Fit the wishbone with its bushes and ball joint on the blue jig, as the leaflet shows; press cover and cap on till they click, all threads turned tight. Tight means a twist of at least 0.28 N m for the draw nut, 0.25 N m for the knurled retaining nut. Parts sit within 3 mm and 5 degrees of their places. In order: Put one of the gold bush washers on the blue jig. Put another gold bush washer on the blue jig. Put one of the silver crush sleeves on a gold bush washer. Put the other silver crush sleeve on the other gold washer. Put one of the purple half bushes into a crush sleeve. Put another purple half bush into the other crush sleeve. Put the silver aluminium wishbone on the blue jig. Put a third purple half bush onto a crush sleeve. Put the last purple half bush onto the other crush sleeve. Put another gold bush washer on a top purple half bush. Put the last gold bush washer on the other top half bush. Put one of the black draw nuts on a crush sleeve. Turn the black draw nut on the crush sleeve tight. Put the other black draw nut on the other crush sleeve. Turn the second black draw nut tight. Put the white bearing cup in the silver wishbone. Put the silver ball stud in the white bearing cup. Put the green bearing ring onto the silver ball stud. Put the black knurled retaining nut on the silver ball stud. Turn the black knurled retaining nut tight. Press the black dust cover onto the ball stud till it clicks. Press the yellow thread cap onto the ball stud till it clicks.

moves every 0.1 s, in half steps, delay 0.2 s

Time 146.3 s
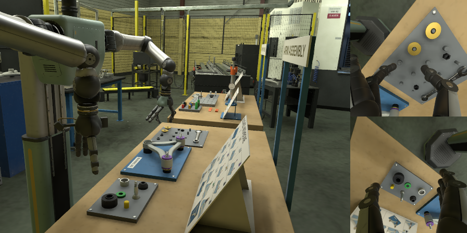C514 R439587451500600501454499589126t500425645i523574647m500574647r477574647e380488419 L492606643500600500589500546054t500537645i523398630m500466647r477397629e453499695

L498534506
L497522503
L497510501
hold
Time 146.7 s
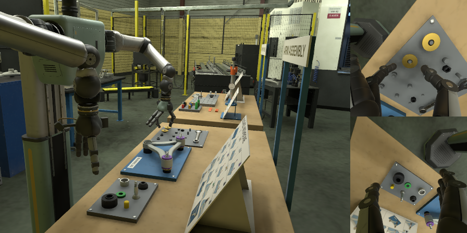C514 R439587451500600501454499589126t500425645i523574647m500574647r477574647e380488419 L492614646499600500589500546054t500537645i523398630m500466647r477397629e454500694

hold
hold
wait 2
L499500497
hold
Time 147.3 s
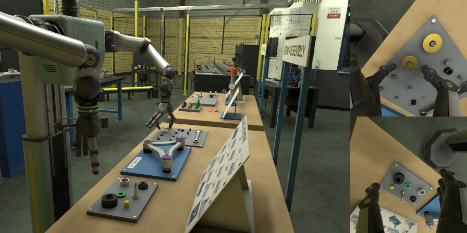C514 R439587451500600501454499589126t500425645i523574647m500574647r477574647e380488419 L492615646500600500589500546054t500537645i523398630m500466647r477397629e455500694

hold
L498498499
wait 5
L499510504
L500520506
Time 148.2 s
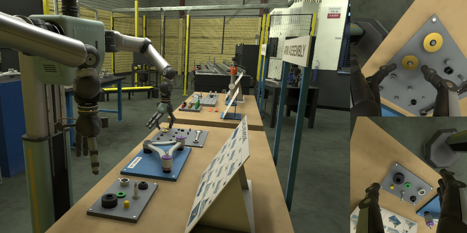C514 R439587451500600501454499589126t500425645i523574647m500574647r477574647e380488419 L492615646500600500589500546054t500537645i523398630m500466647r477397629e455501694

L500522506
L499520502
hold
L497502501
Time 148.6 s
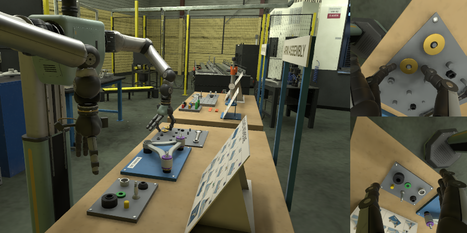C514 R439587451500600501454499589126t500425645i523574647m500574647r477574647e380488419 L493620647500600500589500546054t500537645i523398630m500466647r477397629e457502693

hold
Lt500498500m500502500
Lt500495500m500505500
Lt500491500m500509500
Lm500503500
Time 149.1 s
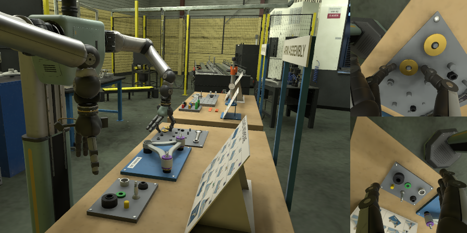C514 R439587451500600501454499589126t500425645i523574647m500574647r477574647e380488419 L493620647500600500589500546051t500536645i523398630m500467647r477397629e457502693

Lt500495499i500501501m500506499r500502502
Lt500492498i500505504m500512497r500506505
Lt500490498i500506505m500515496r500506505
L498500499t500491498i500506505r500506505
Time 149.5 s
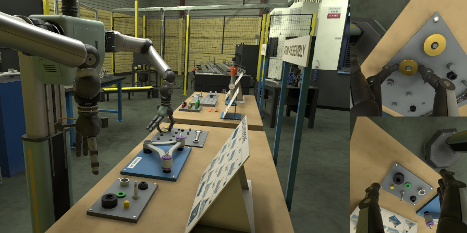C514 R439587451500600501454499589126t500425645i523574647m500574647r477574647e380488419 L493620647500600500589500546038t500529645i523399631m500474646r477399630e457502693

Lt500490498i500506505m500513497r500506505
Li500507505r500506505
Lt500491498i500507505r500507505
L498496499i500506504
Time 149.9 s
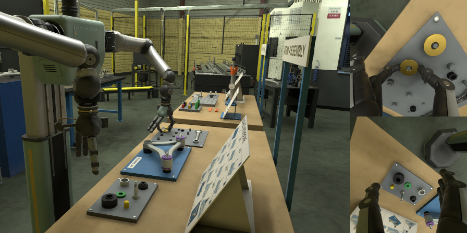C514 R439587451500600501454499589126t500425645i523574647m500574647r477574647e380488419 L493620647500600500589500546036t500528645i523407637m500475646r477406636e457502693

L498476499i500506504
L501454498t500491498r500503502
L503440486r500504502
L507438469
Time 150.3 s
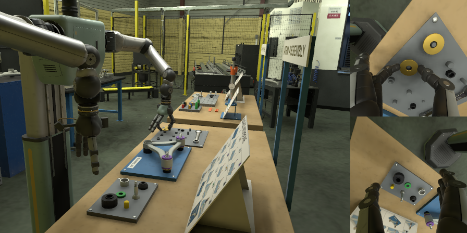C514 R439587451500600501454499589126t500425645i523574647m500574647r477574647e380488419 L493615647500600500589500546036t500528645i523414642m500475646r477411640e455501694

L514450443
L521462420r500504502
L527470408
L529472404
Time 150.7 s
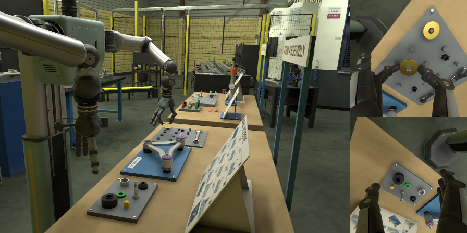C514 R439587451500600500454500589126t500425645i523574647m500574647r477574647e380488419 L496604635500600500589500546036t500528645i523415642m500475646r477416642e461499690

L525472403r500503501
L523470406
L524470404r500503501
L526470405501500498500e562484416
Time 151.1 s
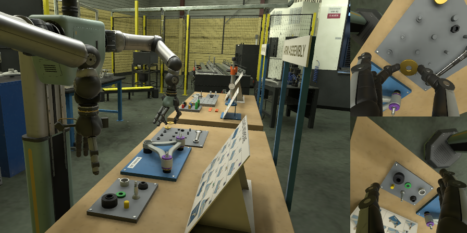C514 R439587451500600501454499589126t500425645i523574647m500574647r477574647e380488419 L502598614499600500589501546036t500528645i523415642m500475646r477420644e477497676

L527472403e559480409
L529472404
L526472405e544474409
L526470405e538466407
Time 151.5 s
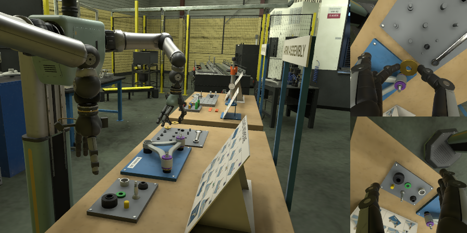C514 R439587451500600501454499589126t500425645i523574647m500574647r477574647e379488419 L507592592500600500589500546036t500528645i523415642m500475646r477421645e489493658

L526472411e530472413
L520478422e521478418
L514488443e513478435
L510500465499500497500e508488456
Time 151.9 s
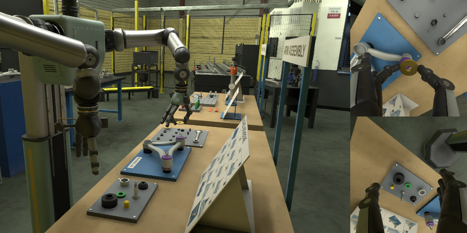C514 R439587451500600501454499589126t500425645i523574647m500574647r477574647e379488419 L512587572499600500589500546036t500528645i523415642m500475646r477422645e496487638

L505510485
L499516497
L499512502
L499504502
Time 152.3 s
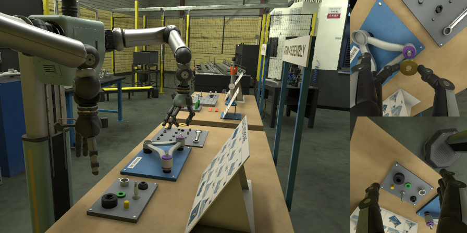C514 R439587451500600501454499589126t500425645i523574647m500574647r477574647e379488419 L514589567500600500589500546036t500528645i523415642m500475646r477422645e497486632

hold
L497500501
hold
hold
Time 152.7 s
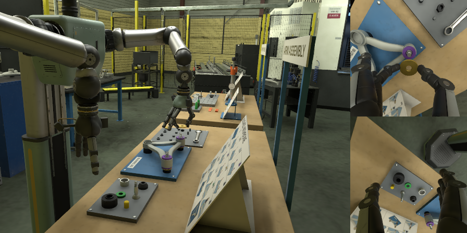C514 R439587451500600501454499589126t500425645i523574647m500574647r477574647e379488419 L514590567500600500589500546036t500528645i523415642m500475646r477422645e497487632

hold
hold
L499498504
L498498506
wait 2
